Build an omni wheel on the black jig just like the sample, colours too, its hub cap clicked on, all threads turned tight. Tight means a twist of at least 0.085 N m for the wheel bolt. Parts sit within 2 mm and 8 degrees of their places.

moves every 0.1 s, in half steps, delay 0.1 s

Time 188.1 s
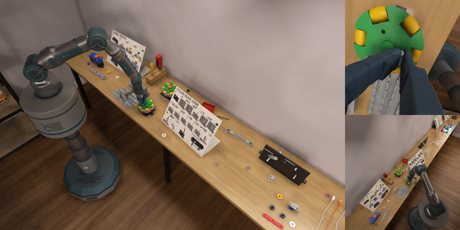C550 R442832559504600503429504430005e397683549

R524496462
R533496476
R525498504
R504498524
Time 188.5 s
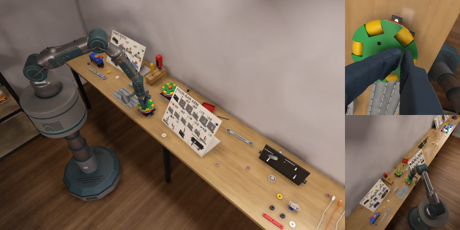C550 R446832555503600504429505430005e398684545

R489498532
R478500540
R476500538
R477502520
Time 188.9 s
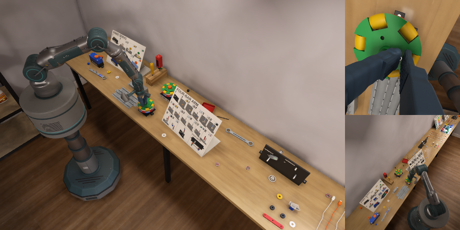C550 R443832558503600503429504430005e397684548

R480500499502500500509
R490496487499500504500
R503488483495500507500
R508490489495500505500
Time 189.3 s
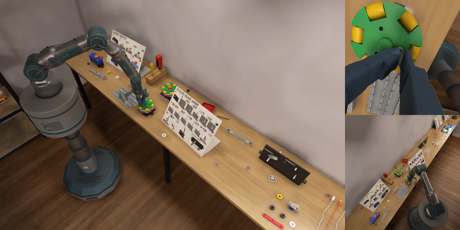C550 R441831558502600502429503430012e396682549

hold
hold
R498496500500500500500
hold
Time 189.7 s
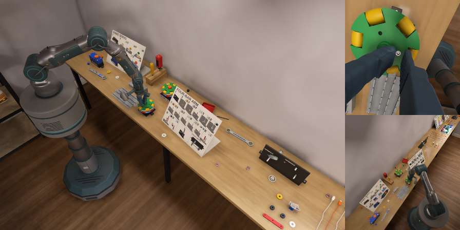C550 R442831557500600500429500430014e397683549

R498498498
hold
R498498498
hold
R500498498500502500500
R502502498500516500500
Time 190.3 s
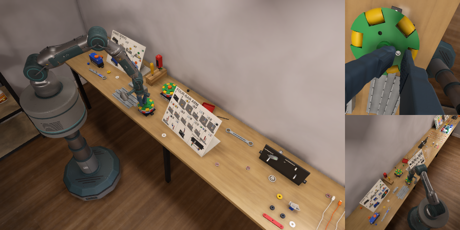C550 R442831557500600500429500430014e397683549

R506506497500528500500
R511504502500524500500
R514500510
R513502516
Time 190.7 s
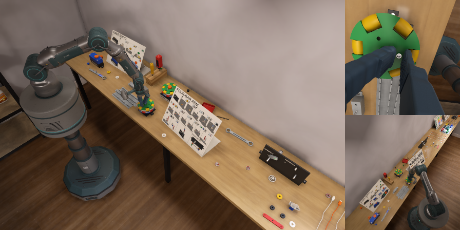C550 R443832557500600500420500440013e397684549

R514502522
R514504524502508498500
R512506522501516496500
R514506522503520495500
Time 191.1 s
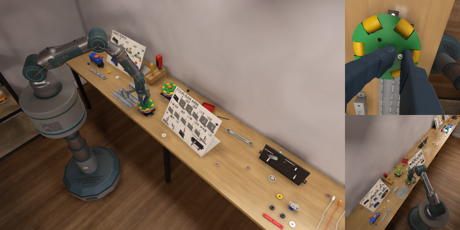C550 R444831558498600499418498443013e397686550

R515506520503522495500
R517506519503522495500
R517506518503522495500
R519506517503522495500
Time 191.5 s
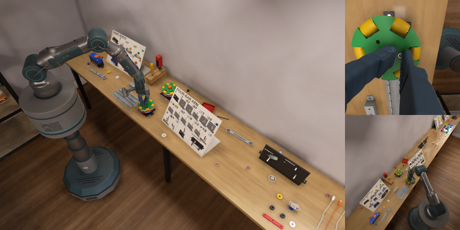C550 R444832558498600499410498456012e397686550

R521506515503522495500
R523506515503522495500
R522506513503522495500
R524506510503522495500
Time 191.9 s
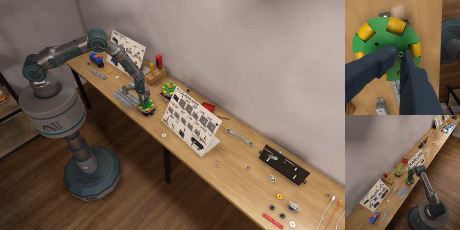C550 R443832559498600499404497471012e398686550

R524506508501522494500
R526506508501522494500
R525504506501522494500
R525504504503522495500
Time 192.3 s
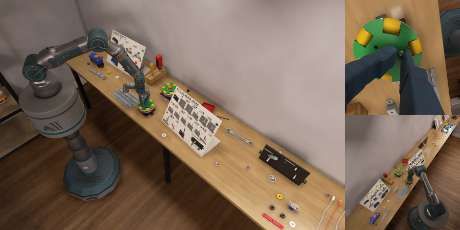C550 R444832560498600499401498486011e398686551

R527504502503522493500
R526504500501522494500
R526504500501520494500
hold
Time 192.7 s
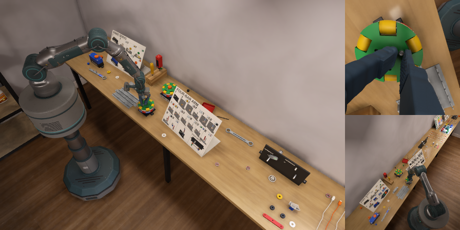C550 R444832560498600500400498502011e398686550

R524504500501504494500
hold
hold
R511502494
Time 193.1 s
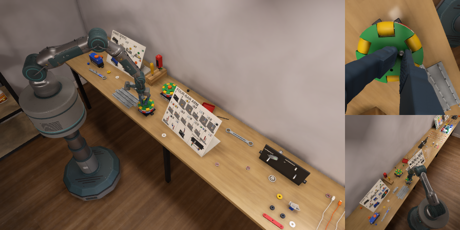C550 R444832560498600500400498507011e398686550

R498500490
R492496491
R489494494500500498500
R489492496
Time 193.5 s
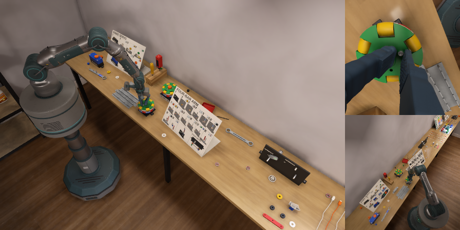C550 R444832559500600500400500507013e397684550

R492492499
hold
hold
hold
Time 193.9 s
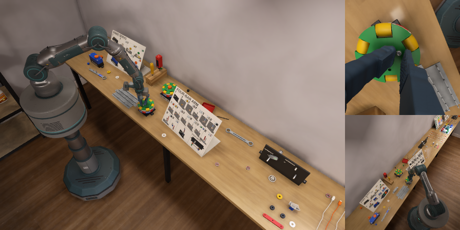C550 R443831559500600500400500507014e397683550

hold
R498498498500500500504
hold
hold
hold
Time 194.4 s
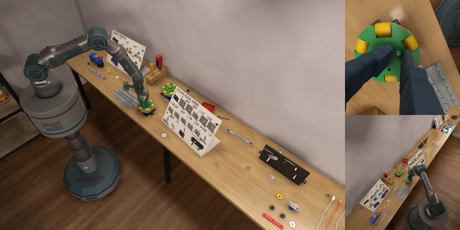C550 R442831559500600500400500507018e397683550

R498498498500500500497
hold
R497498494500484500500
R498496488500456500500
R497496484500434500500
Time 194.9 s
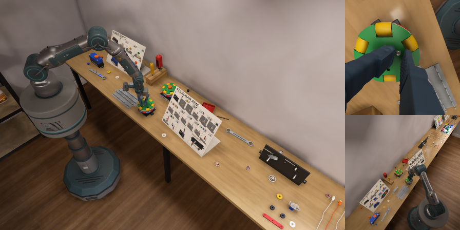C550 R442831559500600500400500500015e397683550

R500498488500426500500
R501498492500424500500
R501498494500424500500
R501498494500424500500
